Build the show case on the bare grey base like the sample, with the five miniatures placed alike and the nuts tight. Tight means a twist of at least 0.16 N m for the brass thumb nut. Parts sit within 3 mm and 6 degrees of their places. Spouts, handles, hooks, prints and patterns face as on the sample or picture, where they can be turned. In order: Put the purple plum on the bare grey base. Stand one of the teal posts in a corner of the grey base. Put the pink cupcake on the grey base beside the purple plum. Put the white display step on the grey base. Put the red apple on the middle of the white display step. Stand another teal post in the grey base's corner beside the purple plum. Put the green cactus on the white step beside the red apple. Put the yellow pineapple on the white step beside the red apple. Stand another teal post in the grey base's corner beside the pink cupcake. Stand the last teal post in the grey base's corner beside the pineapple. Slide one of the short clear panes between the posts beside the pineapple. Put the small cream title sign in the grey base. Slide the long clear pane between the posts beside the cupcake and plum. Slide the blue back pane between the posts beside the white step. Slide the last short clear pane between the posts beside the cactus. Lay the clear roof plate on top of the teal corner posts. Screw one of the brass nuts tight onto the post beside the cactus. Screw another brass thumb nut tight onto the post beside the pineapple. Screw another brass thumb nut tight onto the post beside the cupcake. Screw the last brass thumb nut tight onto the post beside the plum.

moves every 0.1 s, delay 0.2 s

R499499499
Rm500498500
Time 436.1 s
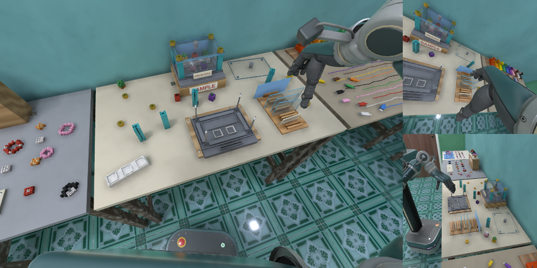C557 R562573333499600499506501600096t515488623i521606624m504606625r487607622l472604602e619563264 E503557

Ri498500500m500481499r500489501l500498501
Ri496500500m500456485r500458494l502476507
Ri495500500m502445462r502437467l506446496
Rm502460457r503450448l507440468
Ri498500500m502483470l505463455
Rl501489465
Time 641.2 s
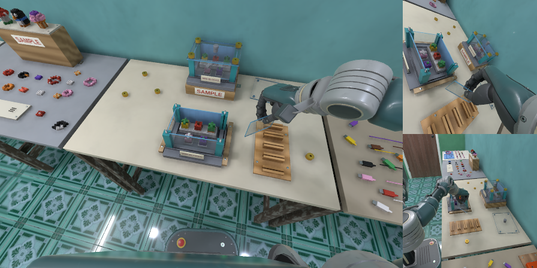C557 R545593324498600505457495590000t516541624i524554625m507554625r490543556l478542551e624542251 E502557

R483494501502482500500
R483494501502482500500
R482493501502482499500
R482493500502482499500
R482494500502482499500
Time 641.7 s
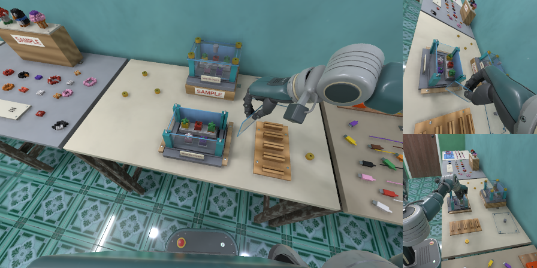C557 R536589325497600507429493570000t516541624i524554625m507554625r490543556l478542551e622539256 E502557

R481493501502482499500
R480493501502483499500
R479493501502483499500
R477495501502482499500t503516494m498492496e488492521
R476498501502483499500
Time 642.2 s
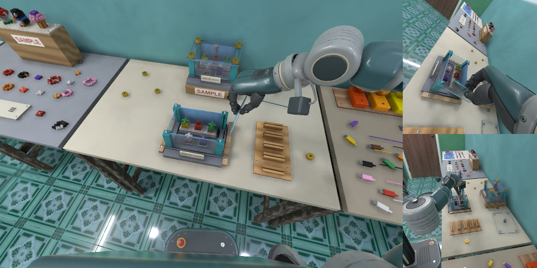C557 R526586326496599509410492543000t516541624i524554625m507554625r490543556l478542551e618536265 E502557

R483507500501487499500
R492515499501491500500
R498511499
R499504499500499500500
hold
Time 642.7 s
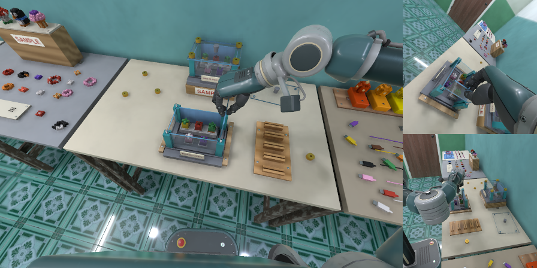C557 R518589326495599511402493520000t516541624i524554625m505553625r490543556l478542551e613535275 E502557

hold
hold
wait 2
R499500500500499499500
R499501500499498498500
R499502500499498498500
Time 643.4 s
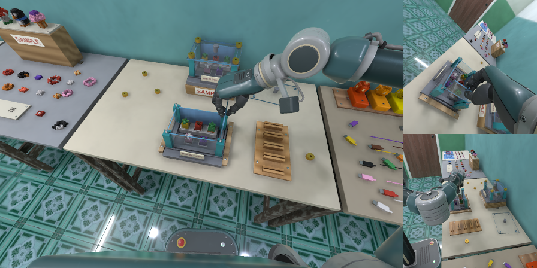C557 R518589327495599510402493519000t516541624i524554625m505553625r490543556l478542551e613536276 E502557

R499502500500498498500
R499504499500499499500
R498507499
R498506498
R499503497
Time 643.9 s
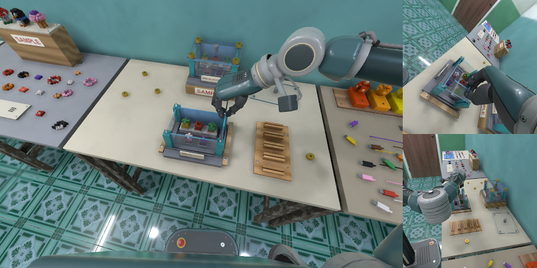C557 R518591327497600509401496516000t516541624i524554625m505553625r490543556l478542551e612536277 E502557

R499502498498500500500
R499503501496500501500
R500505504494500501500
R500506505493500501500
R500504503495500501500
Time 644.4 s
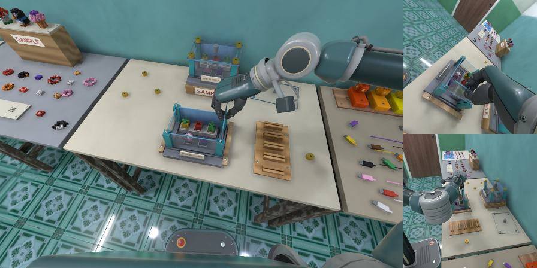C557 R518594327496600505401496517000t516541624i524554625m505553625r490543556l478542551e612537278 E502557

hold
hold
Rt501516494i497490497m500493497
hold
hold
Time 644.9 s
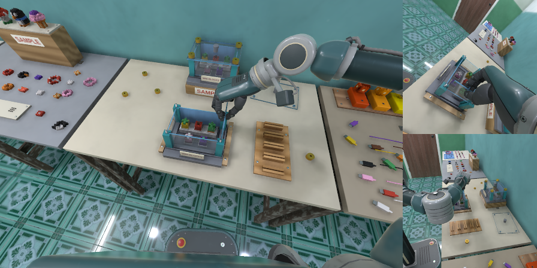C557 R518595328495600499402496517000t516541624i524554626m505553625r490543556l478542551e611538280 E502557

hold
hold
R499507500
R499515500
R499521499e498505503
R499524499
